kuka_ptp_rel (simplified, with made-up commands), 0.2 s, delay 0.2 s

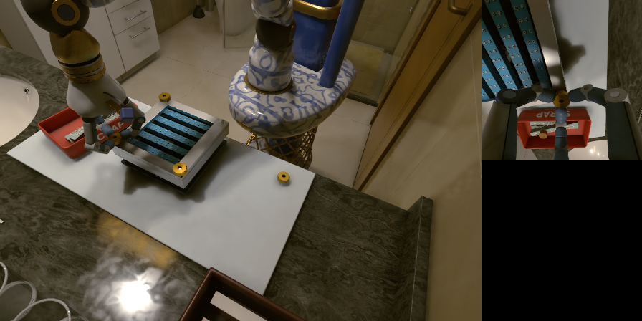R joints -12 33 -20 78 11 70 21, 586 -10 83, 1 0 -100, 87 -49 1, 21, tips 0 -19 132, 17 9 132, -15 8 133. Torso joints 400. Camera 722 414 481, -51 -39 -77, -65 76 4

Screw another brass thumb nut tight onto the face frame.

PTP_REL {A1 -2.72, A2 0.61, A3 -4.56, A4 0.41, A5 2.98, A6 0.29, A7 21.41}
GRIP(6.4)
SET_index({index_x 2.0, index_y 0.1, index_z 0.5})
